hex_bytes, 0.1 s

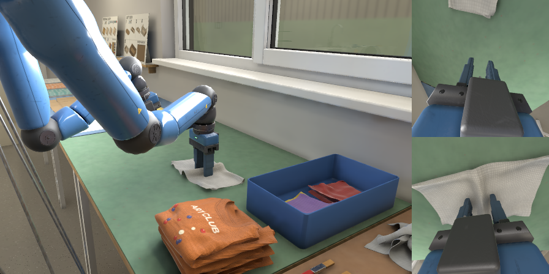R -6 415 929, 0 100 0, 52 0 -85, 44. L -177 332 1066, 26 95 17, -80 31 -51, 31. Base. Camera 1209, 0 32 95, 100 0 0

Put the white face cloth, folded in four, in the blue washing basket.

80080080080080080089C800800800800800800AAF800800800
